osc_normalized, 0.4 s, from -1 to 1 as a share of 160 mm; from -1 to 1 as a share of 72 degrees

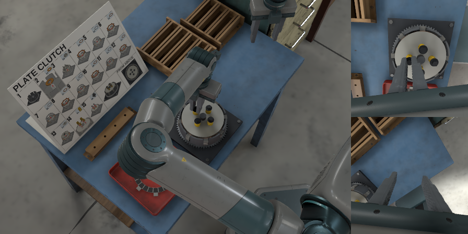R 514 -275 979, 0 0 -100, -70 -72 0, 60. L 551 26 888, 0 0 -100, -98 -21 0, 11. Camera 191 574 2140, 28 -34 -90, -77 -63 0

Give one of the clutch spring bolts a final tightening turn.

[0.000, 0.000, 0.000, 0.000, 0.000, 0.000, 0.06, 0.000, 0.001, -0.044, -0.007, -0.001, -0.621, 1.00]
